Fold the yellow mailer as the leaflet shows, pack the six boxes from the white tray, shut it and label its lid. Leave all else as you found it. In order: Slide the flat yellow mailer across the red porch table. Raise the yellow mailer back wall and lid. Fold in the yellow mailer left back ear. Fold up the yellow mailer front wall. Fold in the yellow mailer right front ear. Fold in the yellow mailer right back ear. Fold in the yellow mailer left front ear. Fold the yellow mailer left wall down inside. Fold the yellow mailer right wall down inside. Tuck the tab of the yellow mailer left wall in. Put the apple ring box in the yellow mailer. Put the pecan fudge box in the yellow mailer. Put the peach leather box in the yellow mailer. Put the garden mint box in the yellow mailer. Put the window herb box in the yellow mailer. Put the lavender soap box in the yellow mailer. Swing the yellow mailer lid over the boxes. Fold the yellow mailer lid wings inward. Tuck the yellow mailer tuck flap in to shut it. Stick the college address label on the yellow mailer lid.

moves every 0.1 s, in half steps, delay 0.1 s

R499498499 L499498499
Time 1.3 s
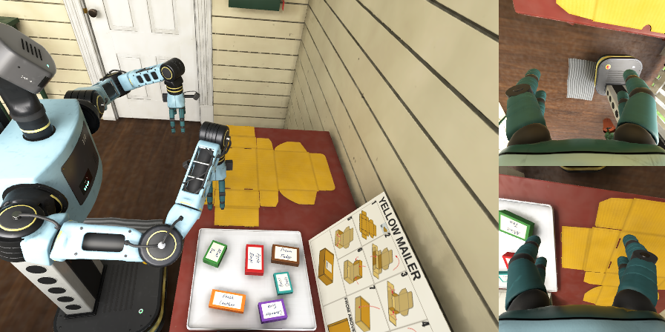C544 R483676398500600500487500599112t519434631i519566631m481566631r481434631e457651332 L439676490500600500513500401112t519566631i519434631m481434631r481566631e373653512

B500502499
B500507497
B500514493
R497500500 B499521489
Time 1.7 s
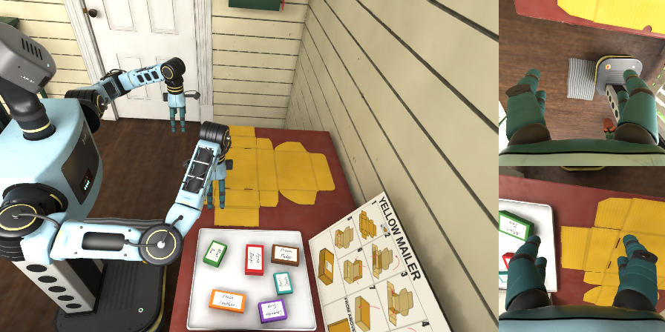C544 R483676398500600500488500599112t519434631i519566631m481566631r481434631e457650334 L439675490500600500513500401112t519566631i519434631m481434631r481566631e374653514

B499528486
B499534483
L497500500 B500540480
B500545478
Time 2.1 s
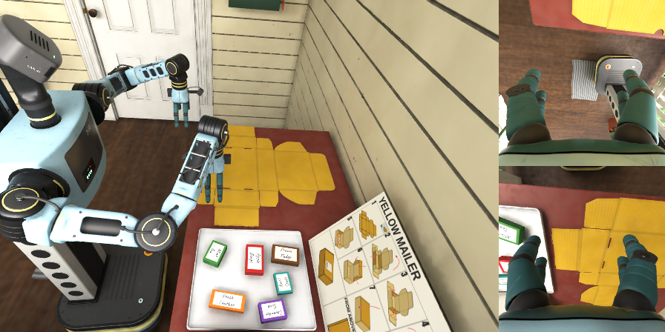C544 R481676406500600500492500600112t519434631i519566631m481566631r481434631e453651341 L442676500500600500508500400112t519566631i519434631m481434631r481566631e377653525

B500550475
B499554473
B499558471
B500561470
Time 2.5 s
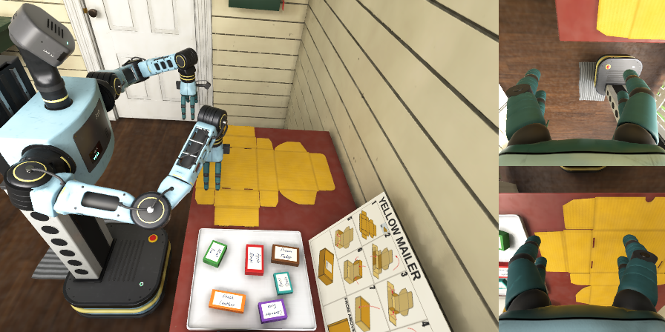C544 R480676419500600500500500600112t519434631i519566631m481566631r481434631e446651356 L448676516500600500500500400112t519566631i519434631m481434631r481566631e385653545

B500563469
R500500500 B500564468
B500564467
B500564468
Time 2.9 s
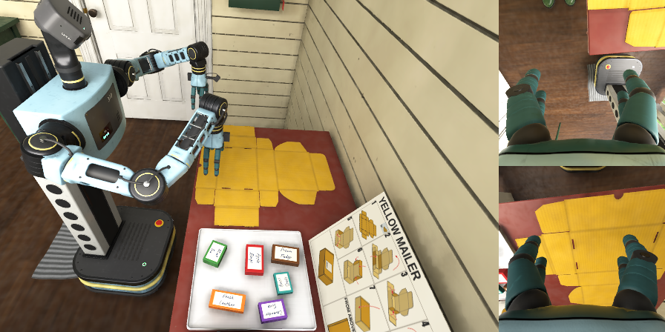C544 R480676436500600500510500600112t519434631i519566631m481566631r481434631e440651376 L457676535500600500490500400112t519566631i519434631m481434631r481566631e397652569

B500564468
B500562469
B499560470
B499557472
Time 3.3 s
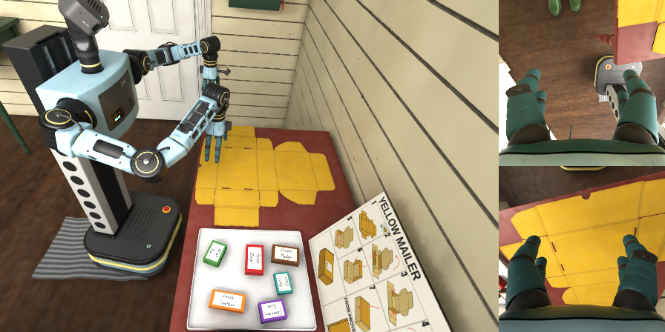C544 R481676450500600500518500598112t519434631i519566631m481566631r481434631e436651396 L467676551500600500482500402112t519566631i519434631m481434631r481566631e412652593

B500553474
B500548476
B499542478
B499537481
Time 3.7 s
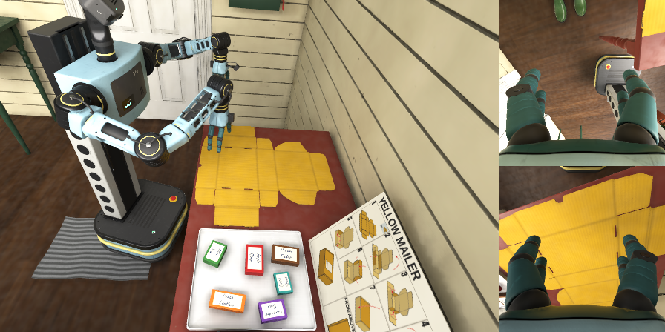C544 R483676465500600500527500596112t519434631i519566631m481566631r481434631e434651413 L478676567500600500473500404112t519566631i519434631m481434631r481566631e425652612

B500531485
B500525488
B500518491
B499512494
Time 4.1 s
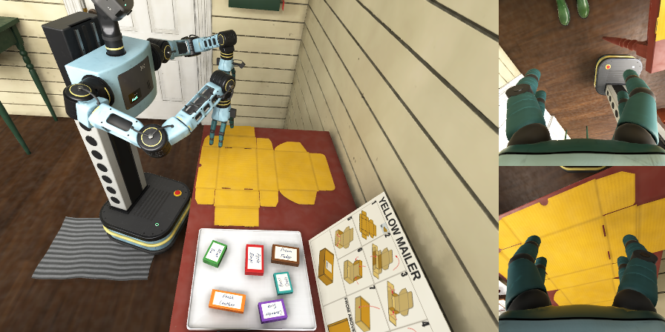C544 R484676472500600500531500595112t519434631i519566631m481566631r481434631e433651424 L484676574500600500469500405112t519566631i519434631m481434631r481566631e434652622

hold
hold
hold
hold
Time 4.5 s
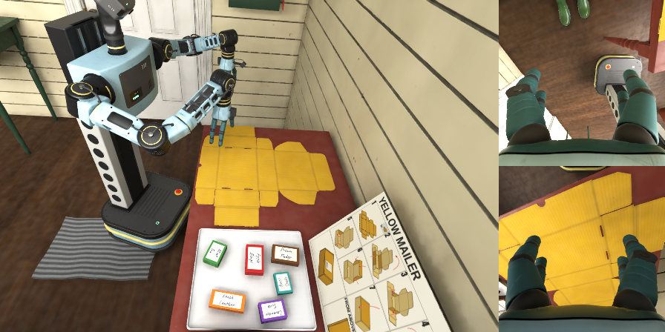C544 R485676473500600500532500595112t519434631i519566631m481566631r481434631e433651426 L485676575500600500468500405112t519566631i519434631m481434631r481566631e436652625

hold
hold
hold
hold
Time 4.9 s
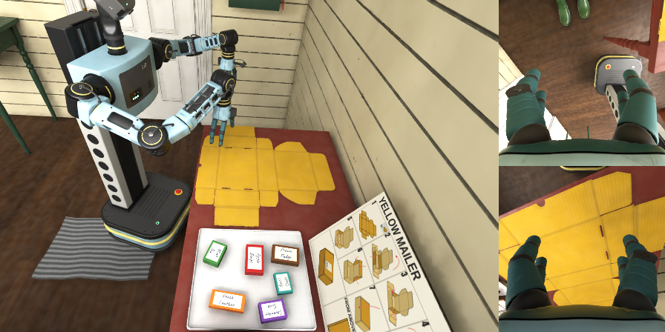C544 R485676474500600500532500595112t519434631i519566631m481566631r481434631e433651426 L485676576500600500468500405112t519566631i519434631m481434631r481566631e436653625

hold
L500500497499502499500
L510506493496504499500e504510496
L521514484490510499500e514514488
L535520472486516498500e521524481
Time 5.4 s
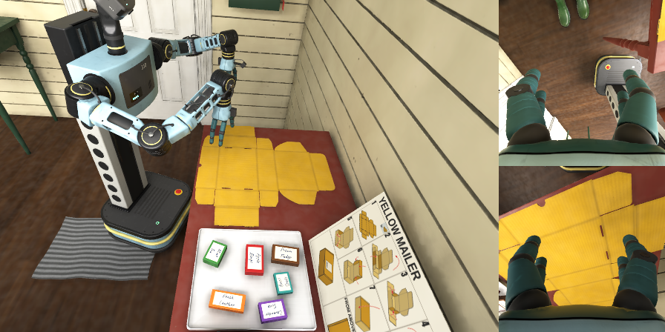C544 R485676474500600500532500595112t519434631i519566631m481566631r481434631e433651426 L486676575500600499467499405112t519566631i519434631m481434631r481566631e436653624

L548528458483524495500e532532472
L562532440480532492500e544538459
L573534420480540489500e557538449
L582532399484550485500e569530436
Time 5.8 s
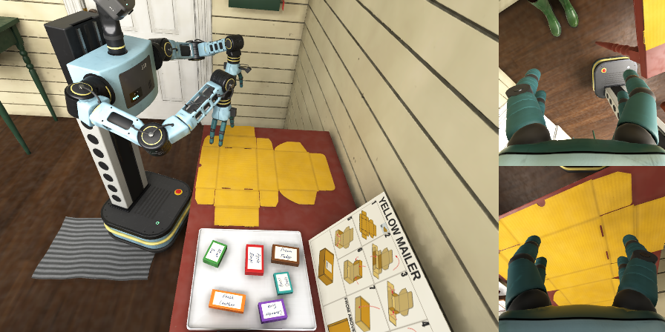C544 R485676474500600500532500595112t519434631i519566631m481566631r481434631e433651426 L494681569501599490456491411112t519566631i519434631m481434631r481566631e441658620

L587526382490558479500e577518427
L588518369496564472500e584502417
L587506365503568467500e585484413
L584492368512570461500e583464413
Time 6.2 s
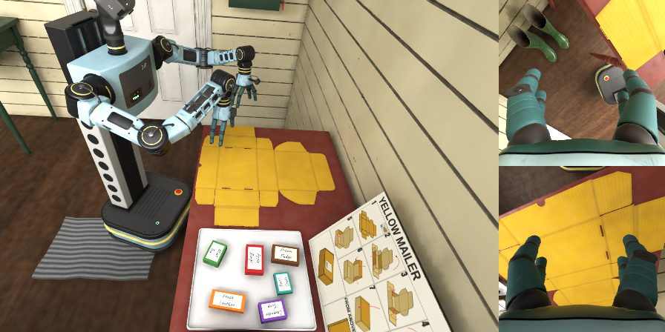C544 R485676474500600500532500595112t519434631i519566631m481566631r481434631e433651426 L509686550504598482429490431112t519566631i519434631m481434631r481566631e455662607

L582480376520568458500e575448414
L578468392528564455500e564436420
L571460410531558455500e555432425
L565456432533550459500e539430441
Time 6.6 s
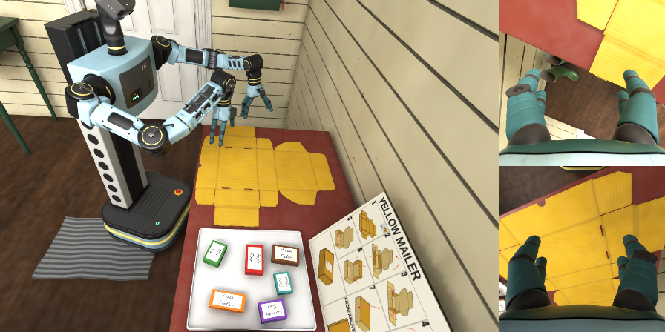C544 R485676474500600500532500595112t519434631i519566631m481566631r481434631e433651426 L524684528519597488407514465112t519566631i519434631m481434631r481566631e468654592

L555456450530540462500e528438453
L543460466525528471500e519450463
L528470479518518478500e512468473
L512482490
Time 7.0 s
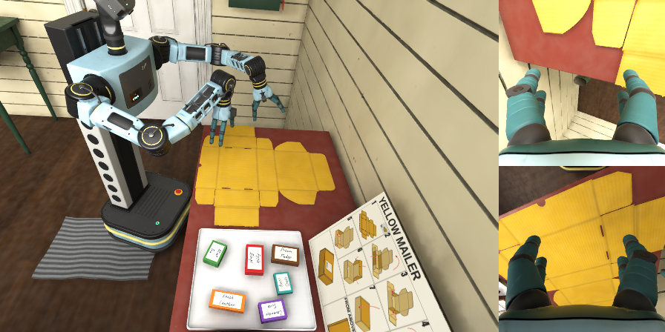C544 R485676474500600500532500595112t519434631i519566631m481566631r481434631e433651426 L535678518538593498407537495112t519566631i519434631m481434631r481566631e474643583

hold
hold
hold
hold
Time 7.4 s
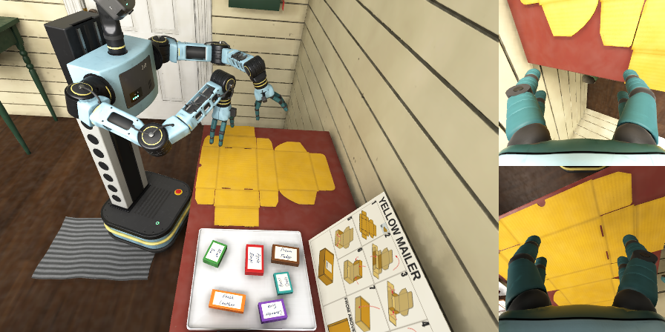C544 R485676474500600500532500595112t519434631i519566631m481566631r481434631e433651426 L537675517542591500409542500112t519566631i519434631m481434631r481566631e475641581

hold
hold
L496496499
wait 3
R515498470505512491500t500503500i500498500m500498500r500502500e488490469 L496502499t500497500i500503500m500503500r500497500
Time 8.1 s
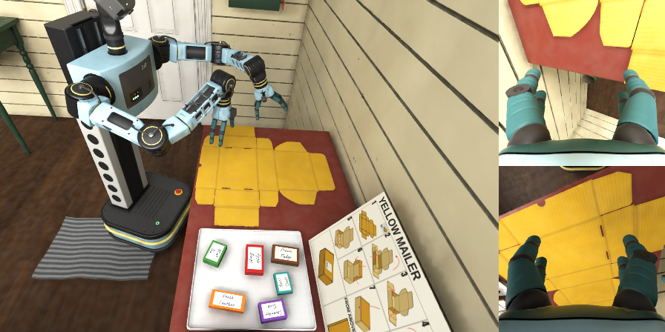C544 R485676474500600500532500595112t519434631i519566631m481566631r481434631e433651426 L537675517542591500409542500112t519566631i519434631m481434631r481566631e475641581

R532496440512524481500t500504501i500494502m500494502r500506502e476478438 L496508499t500496501i500507502m500507502r500493502
R544494415518534475500t500504500i500496500m500496500r500504500e464476422 L494510497t500496500i500504500m500504500r500496500
R547494410520536473500t500505501i500492502m500492502r500508502e458486425 L496512496t500495501i500508502m500508502r500492502
R547494410520536473500t500512503i500481504m500481504r500519504e459496436 L496510496t500487503i500519504m500519504r500481504
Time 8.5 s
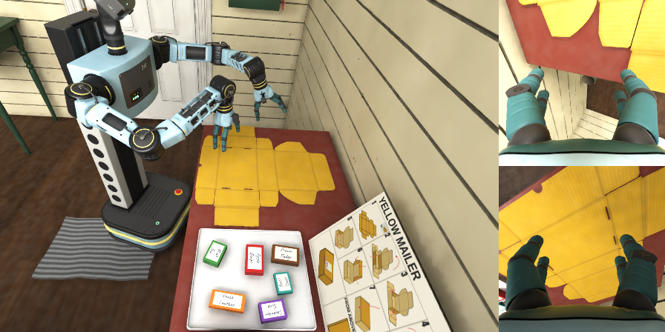C544 R491675464510599506544490589107t519438632i519561632m481561632r481439632e429648418 L536677517542591500409542500107t519562632i519439632m481439632r481561632e475642581

R549494411519536474500t500503499i500498499m500498499r500502499 L496510499t500497499i500502499m500502499r500498499
R549494411519536474500 L496510499t500499499i500498498m500498498r500502498
R549496411518536473500t500498498i500506497m500506497r500494497 L496512499t500502498i500495497m500495497r500505497
R549496411519536471500t500503499i500501498m500501498r500499498 L496512499t500497499i500500498m500500498r500500498
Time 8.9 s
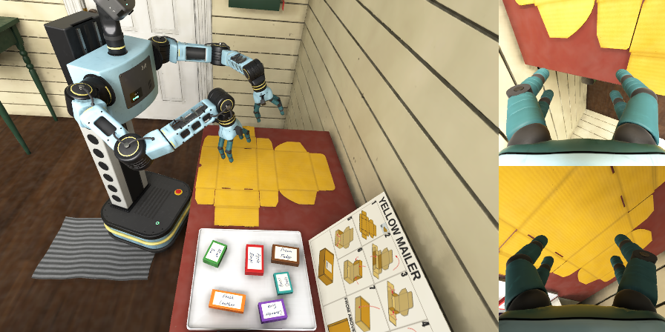C544 R499675450525596513558474577094t519444632i519555633m481555633r481445633e422648408 L536678516542591500409542500094t519556632i519446633m481446633r481554633e475643581

R547496412518536473500t500505500i500497499m500497499r500502499 L496512499i500502499m500502499r500498499
R549494414518536473500t500505500r500503500 L496512499t500496500i500504500m500504500r500496500
R549496414518536473500t500505500i500496500m500496500r500504500 L496512499t500495500i500505500m500505500r500495500
R549496414519538471500t500505500i500495500m500495500r500505500 L496510499i500505500m500505500
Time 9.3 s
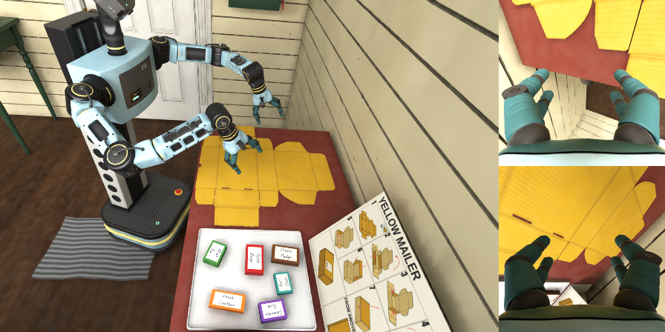C544 R509674433546588516568454557089t519448631i519554631m481554631r481445631e416651403 L536681516542591500409542500089t519552631i519447631m481447631r481553631e474644581

R549496414519538471500t500505500i500495500m500495500r500510500 L496510499t500495500i500504500m500504500r500496500
R549496414519538471500t500505500i500495500m500495500r500504500 L496510499t500496500i500505500m500505500r500495500
R550496415518536473500t500505500i500495500m500495500r500504500 L496512499t500495500i500505500m500505500
R550498415518536473500t500505500i500495500m500495500r500504500 L496514499t500496500i500505500m500505500r500495500
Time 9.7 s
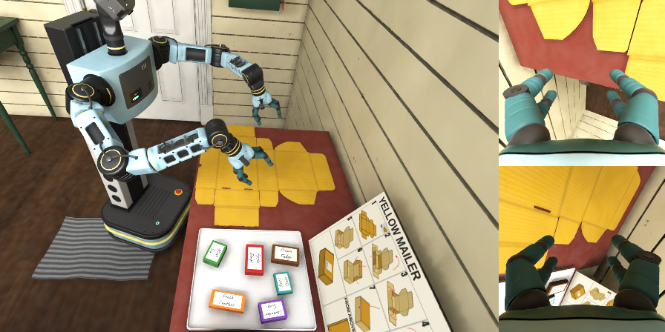C544 R518673418562577513570438535078t519455631i519549631m481549631r481452631e412654400 L535683516542591500409542500078t519546631i519452631m481452631r481548631e474645581

R549500417518536473500t500505500i500495500m500495500r500509500 L496514499t500495500i500505500m500505500r500495500
R549506417519538471500t500505500i500495500m500495500r500504500 L496514499i500505500m500505500r500495500
R545518421518536473500t500505500i500495500m500495500r500504500 L496516499t500495500i500505500m500505500r500495500
R531548441515530478500t500503500i500495500m500495500r500504500 L496520499i500505500m500505500r500495500
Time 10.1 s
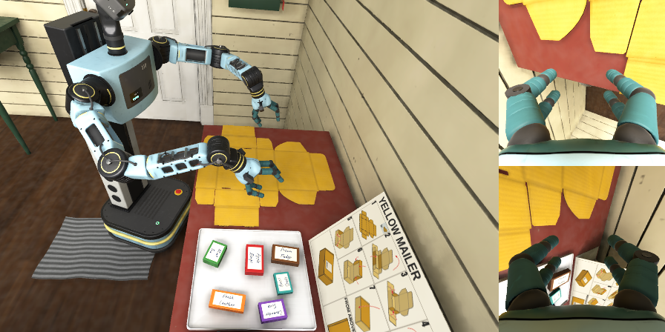C544 R528673402576565506564424513066t519461631i519543631m481543631r481458631e411656401 L535686515542591500409542500067t519541631i519458631m481458631r481543631e474646581

R516580466511522483500i500495500m500495500e490536510 L497524500t500497500i500505500m500505500r500495500
R505596486t500504500i500493500m500493500r500506500 L497538500t500495500i500507500m500507500r500493500
R498590496t500509499i500487499m500487499r500512499 L497548500t500490499i500515498m500515498r500485498
R497562503t500499500i500499500m500499500r500501500 L497538500t500499500i500501500m500501500r500499500
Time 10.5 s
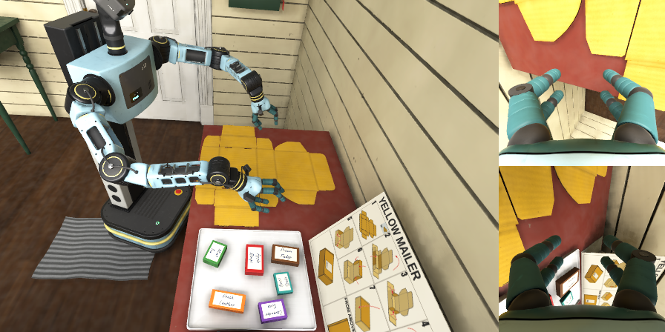C544 R531686396582558501558418500056t519465631i519537631m481537631r481463631e410661402 L535691515542591500409542500056t519536631i519464631m481464631r481536631e474647581

Lt500503500i500497500m500496500r500503500
L497506503
R497500503500502500500t500498500 Li500496500m500496500
R497500503
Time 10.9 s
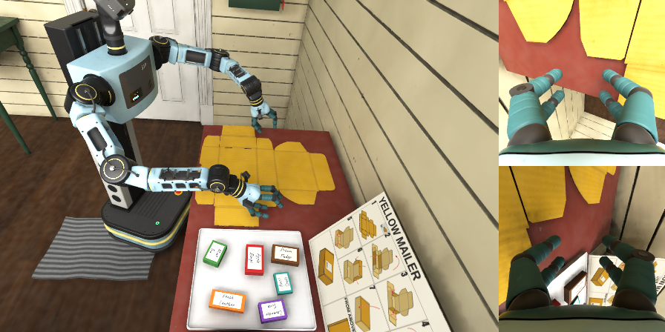C544 R531692396582557500557418500057t519463631i519536631m481536631r481464631e409664403 L535695515542591500409542500056t519536631i519464631m481464631r481536631e473650582

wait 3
L497498500
R496496502
hold
R496496502
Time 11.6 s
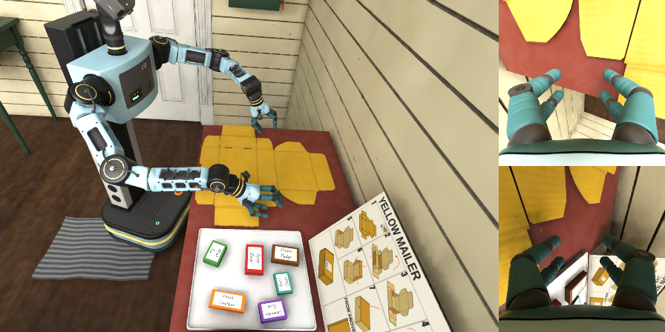C544 R531692396582557500557418500058t519463631i519537631m481537631r481463631e409664403 L534695515542591500409542500057t519537631i519463631m481463631r481537631e473650582

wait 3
R499500501
R499504501 L499500501
R497508503 L499502501
R497510503 L499504501
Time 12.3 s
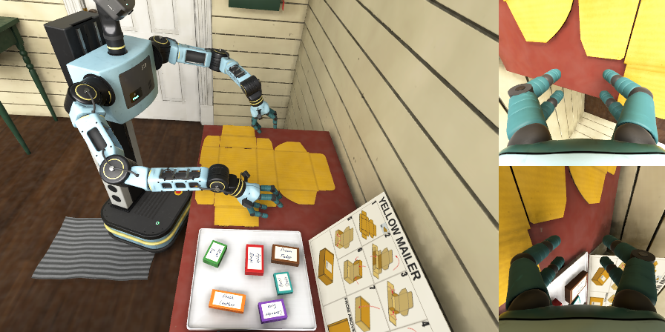C544 R531692396582557500557418500058t519463631i519537631m481537631r481463631e409664403 L534695515542591500409542500057t519537631i519463631m481463631r481537631e473650582

R497510503 L499504501
R499510501
R499512501 L499502501
R497512503 L499504501
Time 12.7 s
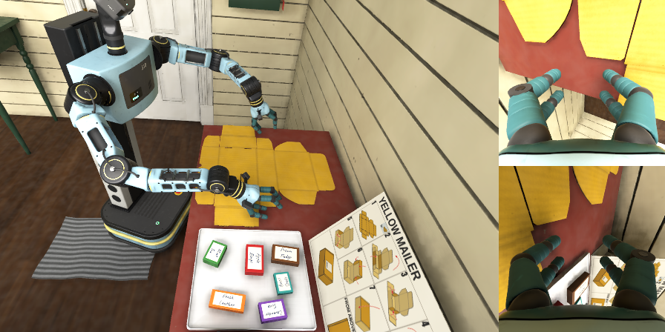C544 R531694396582557500557418500058t519463631i519537631m481537631r481463631e409665404 L535696515542591500409542500057t519537631i519463631m481463631r481537631e473650582

R497512503 L497504503
R497510503 L497504503
R497510500
R497510500 L499502501
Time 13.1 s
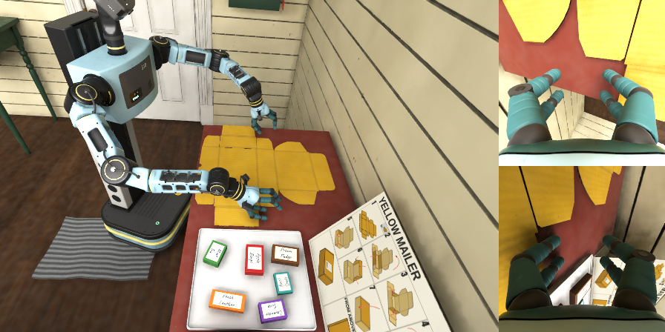C544 R531696396582557500557418500058t519463631i519537631m481537631r481463631e409666404 L534697515542591500409542500057t519537631i519463631m481463631r481537631e473650582

R497512500 L499504501
R499498501 L499498499
R500496500r500497500
Rt500497500r500496500 L500496500
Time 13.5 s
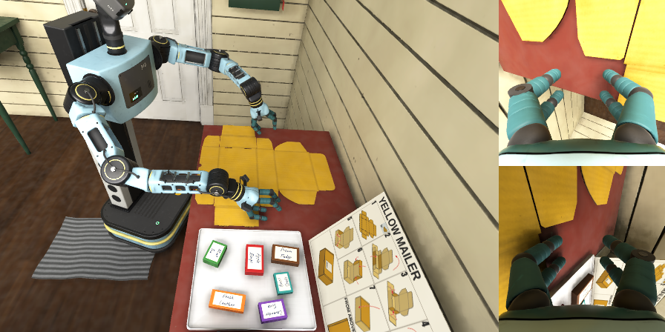C544 R530697396582557500557418500055t519465631i519537631m481537631r481466631e409666405 L534697516542591500409542500057t519537631i519463631m481463631r481537631e473650582

Rt500497500r500496500
hold
hold
R493498504 L497508500
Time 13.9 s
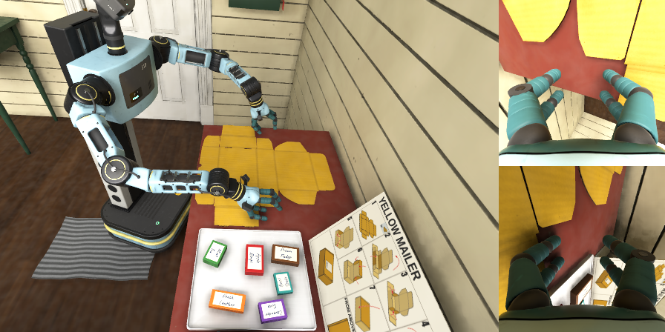C544 R531697396582557500557418500057t519463631i519537631m481537631r481464631e409666404 L535697515542591500409542500057t519537631i519463631m481463631r481537631e473650582

R490500510t500498501r500497500 L497516500
R488500513 L494518497
R486500515 L490514493
R486500515500498500500 L484508488
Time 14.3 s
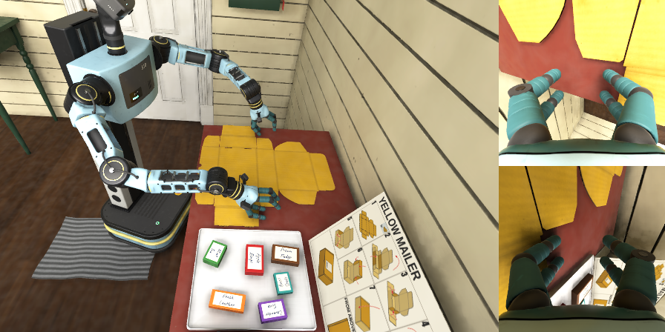C544 R530697397582557500557418500057t519463631i519537631m481537631r481463631e408667404 L534699515542591500409542500057t519537631i519463631m481463631r481537631e473651582

R485500516 L478502488
R483500533t500498500 L476502511
R482500554 L477502542t500502500r500502500
R479500571t500497499 L478502567
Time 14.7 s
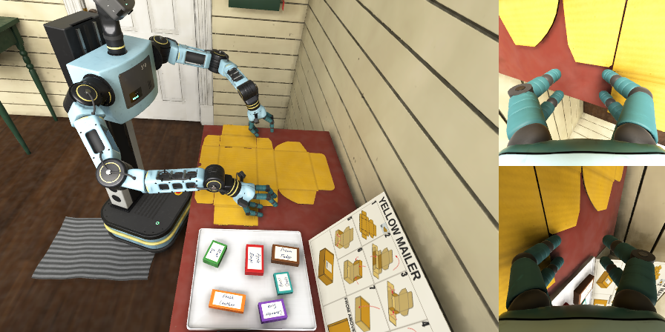C544 R527697401582557500557418500057t518463632i519537631m481537631r481463631e406668403 L531700515542591500409542500056t519536631i519463631m481463631r481535631e473652582

R478500578 L478502576r500503500
R478502578r500499500 L479502577t500502500
R478502578 L479504577
R478502578 L481506578t500503500
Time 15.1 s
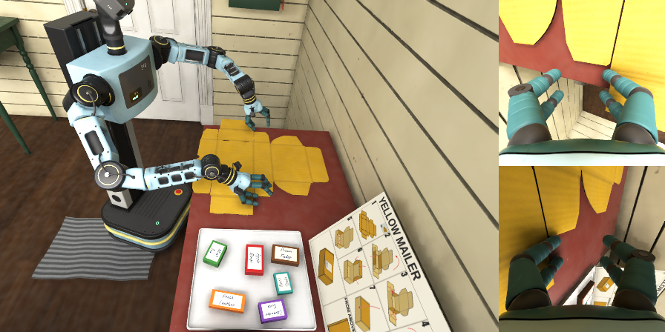C544 R524697414582557500557418500057t518463631i519537631m481537631r481462631e403671403 L527700527542591500409542500057t519536631i519463631m481463631r481537631e468652593

R478502578 L482510580t500503501r500500501
R478502578r500501500 L482510580r500499500
R479502577t501497501 L482508577
R479502577 L478500576t500499500
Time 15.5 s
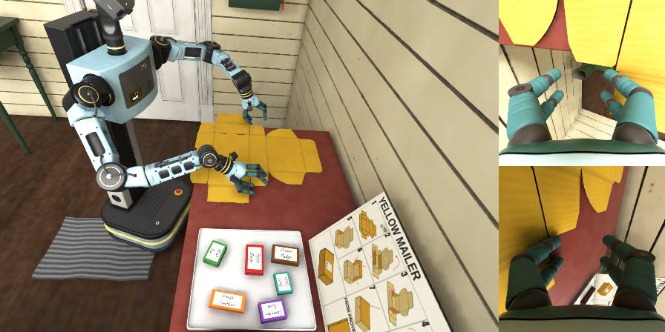C544 R520697427582557500557418500057t518464631i519537631m481537631r481463631e402675406 L524701541542591500409542500059t519539631i519463631m481463631r481537631e462650605

R479500571t501496501 L479498571
R484500551 L486498550
hold
Rt500496500
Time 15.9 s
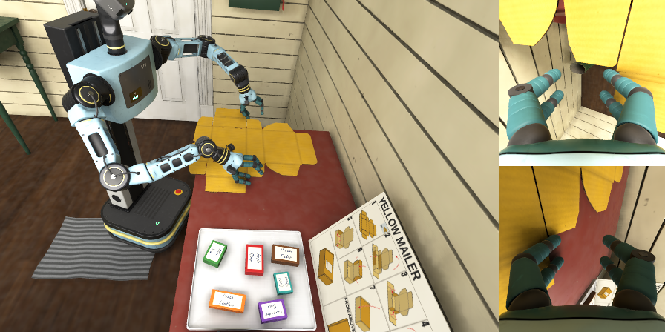C544 R517696438582557500557418500058t519463632i519537631m481537631r481463631e402678409 L522701552543590500410543500058t519538631i519463631m481463631r481537631e455647614

hold
R499502501 L497498500
R499496501t500499500i500498500m500498500r500502500 L499492501499500501500i500501500m500501500r500499500
R496462502i500499500m500499500r500501500 L505458510490492505500t500496500i500507500m500507500r500493500
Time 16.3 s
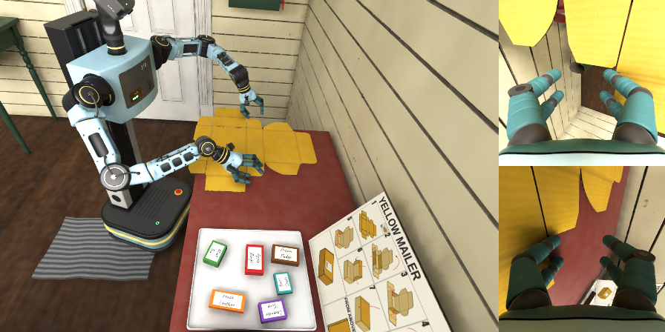C544 R517696438582557500557418500058t519463631i519537631m481537631r481463631e402678409 L522701552542591500409542500058t519538631i519463631m481463631r481537631e454647614

R489428506500502500500 L512426517479482510500t500495500i500504500m500504500r500496500e496470510
R474426530t500506499i500492499m500492499r500508499e514482494 L518424525464466521500t500493499i500510499m500510499r500490499
R458452559500502503500t500512498i500483497m500483497r500517497 L518446531451454528500t500496500i500503500m500503500r500497500
R450482582499500504500t500504500i500497500m500497500r500504500 L521470533441446533500t500495499i500507499m500507499r500493499
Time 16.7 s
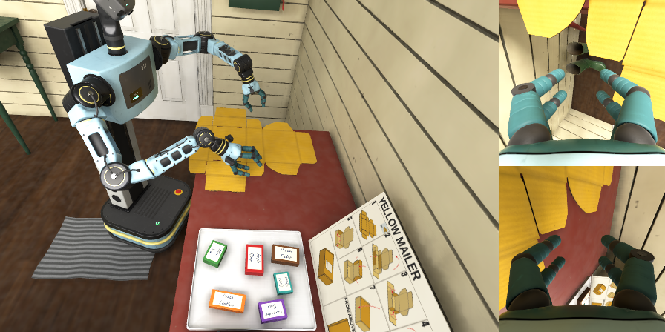C544 R515687441582558500558418500051t519465631i519533631m481533631r481467631e404676408 L524691555535593492407533482045t519532631i519470631m481470631r481530631e453643616

R446498592t500505499i500493499m500493499r500507499 L521484536440444534500t500490498i500515497m500515497r500485497
R445506596500500506500t500501500i500503501m500503501r500497501 L521488536439442533500t500497500i500504500m500504500r500496500
R442508596t500504500i500499501m500499501r500501501 L519492535439442533500t500492499i500511498m500512498r500488498
R442508596502500504500t500503500i500495500m500495500r500505500 L518496533440442534500t500500501i500500501m500500501r500500501
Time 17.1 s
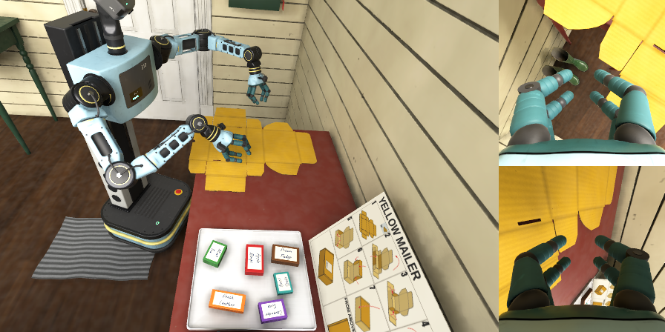C544 R506686457580560499560420500039t519471630i519526630m481526630r481473630e405679412 L527688560522592467417501445030t519525630i519479630m481479630r481521630e450641618

R443508595502500504500t500503501i500497501m500497501r500503501 L519498532440442537500t500494499i500508498m500508498r500492498
R445508593500500506500t500503500i500494499m500494499r500506499 L519502529439440541500t500500501i500500501m500500501r500500501
R443508592500500506500t500510498i500486496m500486496r500514496e521516548 L519506526438438543500t500494499i500509498m500509498r500491498
R443508592t500502500i500497500m500497500r500502500 L518512522438434548500t500501501i500497502m500497502r500502502
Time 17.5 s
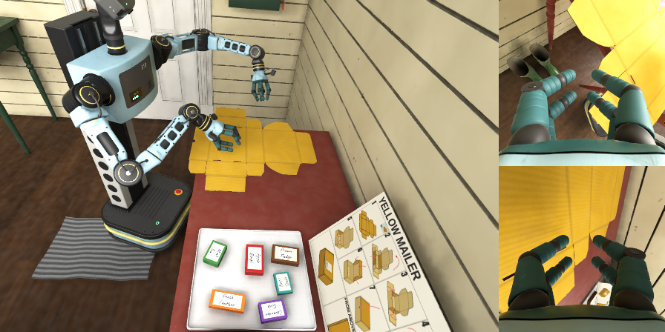C544 R496688474578562499562422500030t519475631i519522630m481522630r481478630e407683419 L531688565518580442445460427021t519521630i519484629m481484629r481516629e448642620

R443508592500500506500t500507499i500490498m500490498r500510498 L516518518439434553500t500494498i500507498m500507498r500493498
R443508592t500501501i500503502m500503502r500497502 L514522511439434558500t500498501i500498502m500498502r500503502
R443508595500500506500t500503499i500496499m500496499r500504499 L514528505439436561500t500497501i500501502m500501502r500500502
R443508595t500502501i500502502m500502502r500498502 L514534500441436565500t500498501i500499502m500499502
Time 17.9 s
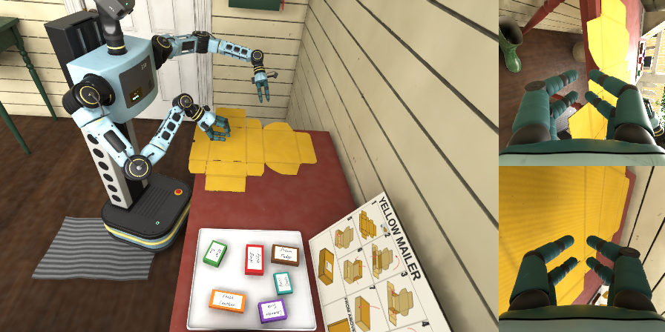C544 R486690490577564499564423500017t519482630i519515630m481515630r481485630e410686428 L534691568522561424494423437014t519517630i519486630m481487630r481513630e447644620

R444512591500498506500t500503500i500494499m500494499r500506499 L513538495442438567500t500496501i500502501m500502501r500498501
R451534578t500502501i500501501m500501501r500500501 L510542487444442571500t500498499i500503499m500503499r500497499
R461554562t500504499i500493498m500493498r500507498e493514537 L509546481445446572500t500493497i500512495m500512495r500488495e501552484
R474552539501500501500t500511496i500484493m500484493r500516493e491510519 L508550477447448576500t500497499i500504499m500504499r500496499e497564480
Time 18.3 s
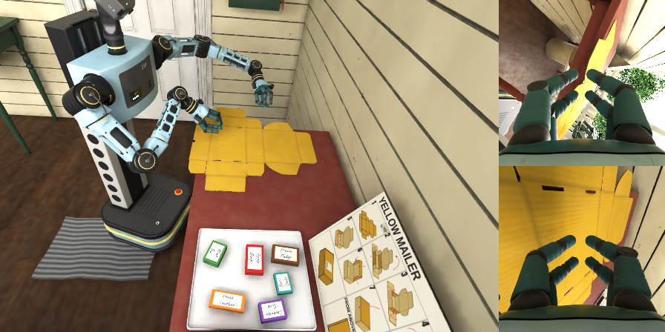C544 R478692504575566499566425500012t519484630i519513630m481513630r481487630e412689440 L537697567529545415540414468011t519514631i519487631m481487631r481513631e448649619

R486538517t500502500i500497500m500497500r500502500 L508554474446448578500t500493498i500510496m500510496r500489496e491574478
R494526506t500497502i500507503m500507503r500493503 L509556473446448578500t500499502i500499502m500500502r500500502e487574473
R497522500 L510558466447450576500t500499502i500499503m500500502r500499502e485576469
R499518499 L518562449452456568500t500499502i500499503m500501502r500499502e494578453
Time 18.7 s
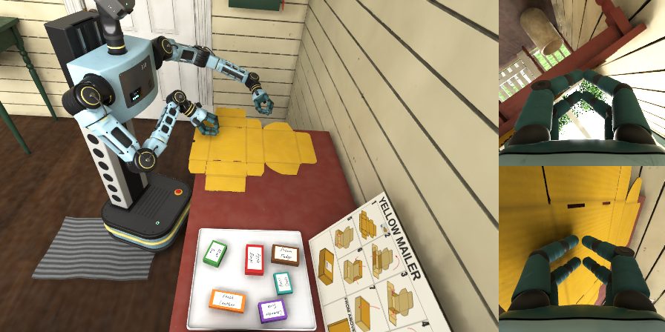C544 R476701509575566500566425500007t519487630i519510630m481511630r481489630e410690442 L539707562539531413582446518000t519509630i519494629m481493630r481507630e446661615

R497518497 L526562431462464555500t500496501i500502502m500503501r500497501e508570442
R500516497t500496501 L522544441475476535500t500498499i500503499m500503499r500497499
R500514497r500494502 L513522466t500492496i500513494m500513494r500487494
Rt499492503r500492503 Lt500484491i500524486m500523486r500476486
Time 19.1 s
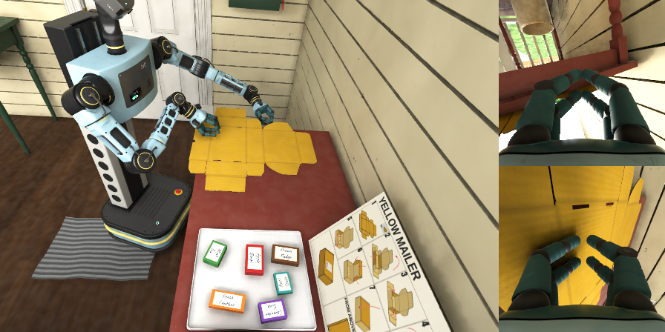C544 R475702510575566500566425500008t519491629i519515631m481515631r481491629e409691442 L543716553547526416588479543000t519507631i519494631m481493631r481506632e447673607

Rt499490503r500490503 Lt500490495i500515492m500516492r500484492
Rt499489504r500489504 Lt500497499i500504498m500505498r500495498
Rt499488504r500487504 Lt500498499m500504498
Rt500487504r500486504 Li500504498r500496498
Rt500486504r500485504 Lt500498499i500504498
Rt500485505r500484505 L501498499
Rt500484505r500483505 Lm500504498
